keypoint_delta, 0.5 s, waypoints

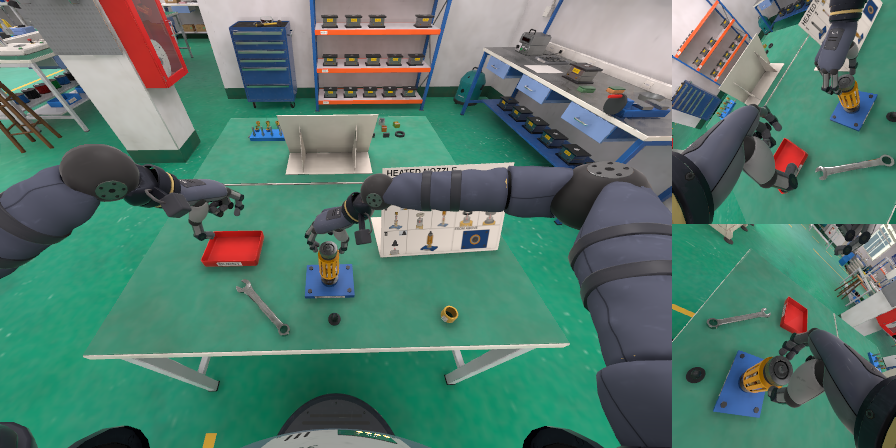R -19 503 369, 0 100 0, -98 0 18, 53, tips 15 13 124, 24 81 125, 7 81 125, -10 40 66, -21 39 59. L -238 377 338, 0 100 0, -49 0 -87, 38, tips 15 -10 114, 15 -83 115, 7 -44 74, -10 -40 66, -21 -39 60. Base. Head 0 48. Camera 686, 0 74 67, 100 0 0

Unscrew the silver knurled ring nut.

R501500499481500456518500542t500500500i500499500m500500500r500500499l500500500 L500500500498500496502500504t500500500i500500500m500500500r500500499l500500500 B500500500
